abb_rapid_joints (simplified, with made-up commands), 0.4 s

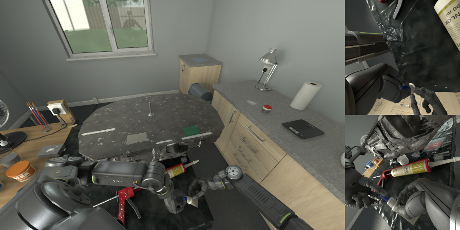R joints 49 12 -81 60 121 -69 -2, 361 81 987, -93 24 -29, 34 85 -40, 8, tips 13 30 103, 19 51 104, 5 52 105, -9 34 50, -18 34 46. L joints 13 57 -53 135 -128 62 42, 326 108 1010, 62 -56 -55, 70 8 71, 4, tips 16 -29 104, 21 -47 106, 5 -45 105, -8 -36 47, -18 -35 43. Torso joints 919. Camera 128 45 1602, 68 40 -62, 51 -86 0
T_ROB_R: MoveAbsJ [49.1,11.7,-81.4,59.7,121.1,-68.8,-2.5], v10, fine, tool0;
T_ROB_R: g_MoveTo 8.5;
T_ROB_R: Set_thumb [13.4,30.3,102.9];
T_ROB_R: Set_index [19.0,50.6,104.5];
T_ROB_R: Set_middle [5.1,52.1,104.7];
T_ROB_R: Set_ring [-8.7,34.5,50.3];
T_ROB_R: Set_little [-17.9,34.0,45.6];
T_ROB_L: MoveAbsJ [13.2,56.9,-52.6,134.5,-128.1,62.0,41.8], v10, fine, tool0;
T_ROB_L: g_MoveTo 3.8;
T_ROB_L: Set_thumb [16.4,-29.4,104.3];
T_ROB_L: Set_index [21.1,-47.0,105.8];
T_ROB_L: Set_middle [4.7,-44.8,104.6];
T_ROB_L: Set_ring [-8.3,-35.9,46.6];
T_ROB_L: Set_little [-18.4,-35.4,42.8];
Set_torso [919.0];

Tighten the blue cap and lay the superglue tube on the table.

T_ROB_R: MoveAbsJ [45.2,17.4,-78.8,68.3,120.9,-60.5,-2.9], v100, fine, tool0;
T_ROB_R: g_MoveTo 15.8;
T_ROB_R: Set_thumb [12.4,23.3,103.9];
T_ROB_R: Set_index [20.0,56.6,105.5];
T_ROB_R: Set_middle [5.1,56.1,104.7];
T_ROB_R: Set_ring [-8.7,34.5,52.3];
T_ROB_R: Set_little [-17.9,34.0,46.6];
T_ROB_L: MoveAbsJ [13.0,56.9,-52.6,134.5,-128.2,61.8,42.0], v10, fine, tool0;
T_ROB_L: g_MoveTo 0.0;
T_ROB_L: Set_thumb [14.2,-43.3,99.3];
T_ROB_L: Set_index [18.3,-38.5,102.1];
T_ROB_L: Set_middle [4.9,-41.0,102.9];
T_ROB_L: Set_ring [-8.4,-35.6,46.7];
T_ROB_L: Set_little [-18.1,-35.4,43.0];
